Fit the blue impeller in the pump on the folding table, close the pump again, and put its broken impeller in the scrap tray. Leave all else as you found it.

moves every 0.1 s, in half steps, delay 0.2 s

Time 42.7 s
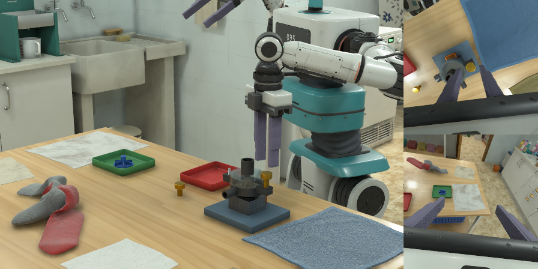C516 R493573810424554463451490586128e578584882 L533632619500600500544500410044e607582616

L500528500
L500522500
L500512500
hold
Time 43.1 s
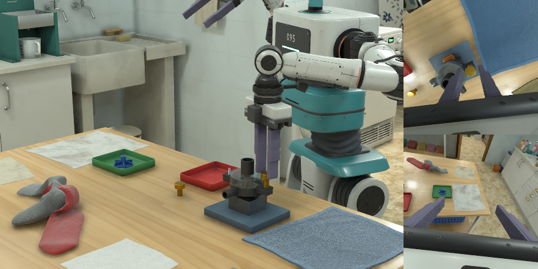C516 R493573810424554463451490586128e578584882 L534639619500600500544500410039e608582616

hold
L500500500500500500479
hold
hold
hold
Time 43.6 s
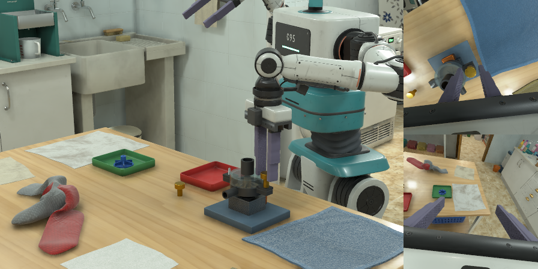C516 R493573810424554463451490586128e578584882 L533640619500600500544500410036e608583616

hold
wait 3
L500500500500464500500
L500500500500424500500
L500500500500400500500
